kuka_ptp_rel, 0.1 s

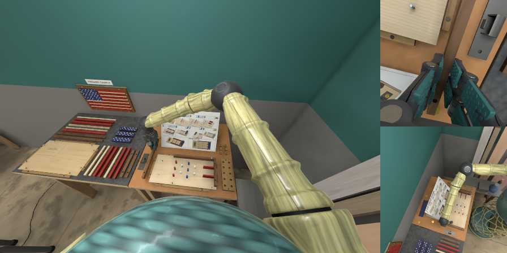R joints 96 -15 57 80 -76 -57 -93, 610 352 930, 0 0 -100, -3 100 0, 13. Torso joints 832. Base. Camera 130 14 1682, 69 11 -72, 16 -99 0

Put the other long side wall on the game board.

PTP_REL {A1 1.88, A2 1.28, A3 -0.93, A4 3.95, A5 -0.32, A6 1.61, A7 5.92}
GRIP(0.4)
